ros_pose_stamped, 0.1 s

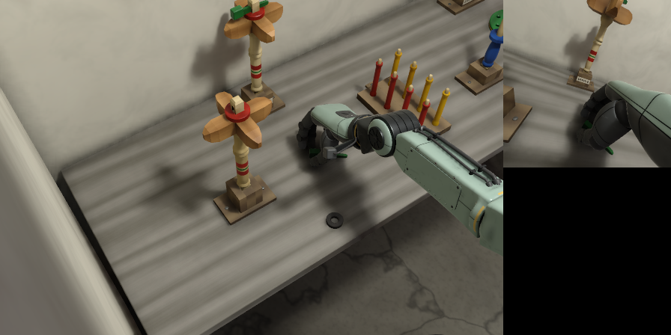R 581 -10 22, 20 21 -96, 95 -29 13, 26, tips 19 34 148, 31 79 150, 8 79 150, -13 49 80. Camera 52 462 925, 51 -31 -81, -56 -83 -4
pose: {position: {x: 0.5811, y: -0.0103, z: 0.0223}, orientation: {x: -0.789, y: -0.596, z: -0.145, w: 0.025}}
gripper: {position: 0.0259}
thumb: {thumb_x: 0.0193, thumb_y: 0.0337, thumb_z: 0.1484}
index: {index_x: 0.0308, index_y: 0.0786, index_z: 0.1497}
middle: {middle_x: 0.0081, middle_y: 0.0788, middle_z: 0.1496}
ring: {ring_x: -0.0133, ring_y: 0.0486, ring_z: 0.0799}

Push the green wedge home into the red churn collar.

pose: {position: {x: 0.5812, y: -0.0105, z: 0.0216}, orientation: {x: -0.790, y: -0.596, z: -0.145, w: 0.025}}
gripper: {position: 0.0248}
thumb: {thumb_x: 0.0195, thumb_y: 0.0353, thumb_z: 0.1485}
index: {index_x: 0.0308, index_y: 0.0772, index_z: 0.1497}
middle: {middle_x: 0.0081, middle_y: 0.0773, middle_z: 0.1496}
ring: {ring_x: -0.0133, ring_y: 0.0486, ring_z: 0.0800}
